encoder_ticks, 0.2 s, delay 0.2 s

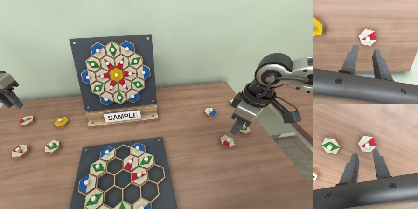R joints 96 67 -109 116 -93 77 8, 383 -291 95, 0 0 -100, -65 76 0, 29. L joints 79 45 -75 39 -101 88 -17, 554 473 102, 0 0 -100, 17 98 0, 29. Torso joints 387. Base. Camera 121 -8 483, 71 -7 -70, -9 -100 0
3145,2810,806,3362,987,2924,2142,29,2943,2562,1197,2497,904,3052,1859,29,387,0,0,2048

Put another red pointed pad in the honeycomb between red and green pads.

3073,2781,783,3336,929,2853,2162,29,2943,2562,1197,2497,904,3052,1859,29,387,0,0,2048
